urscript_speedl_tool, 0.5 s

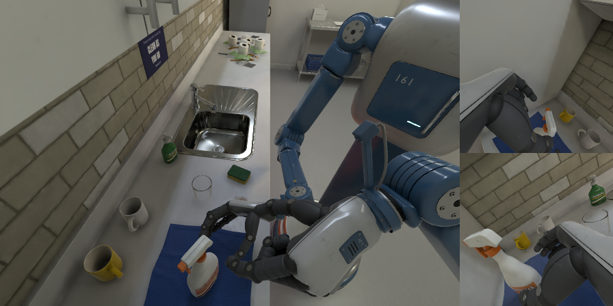R -15 622 247, -58 42 -70, -77 0 64, 95, tips 21 8 176, 30 125 178, 6 125 178, -17 125 172, -39 128 155. L 47 371 166, -66 64 39, 49 -2 87, 61, tips 21 -10 177, 22 -122 178, 8 -62 106, -14 -57 94, -30 -55 84. Camera 760, 2 70 71, 100 -3 0

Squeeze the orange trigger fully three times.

speedl(in_tool([-0.022, 0.003, -0.166, 0.00, 0.00, 0.00]), a=5) # right
rq_move(78) # right
set_thumb([0.000, 0.000, 0.000]) # right
set_index([0.000, 0.000, 0.000]) # right
set_middle([0.000, 0.000, 0.000]) # right
set_ring([0.000, 0.000, 0.000]) # right
set_little([0.000, 0.000, 0.000]) # right
speedl(in_tool([0.000, 0.000, 0.000, 0.00, 0.00, 0.00]), a=5) # left
rq_move(142) # left
set_thumb([0.000, 0.000, 0.000]) # left
set_index([0.000, 0.000, 0.000]) # left
set_middle([0.000, 0.000, 0.000]) # left
set_ring([0.000, 0.000, 0.000]) # left
set_little([0.000, 0.000, 0.000]) # left
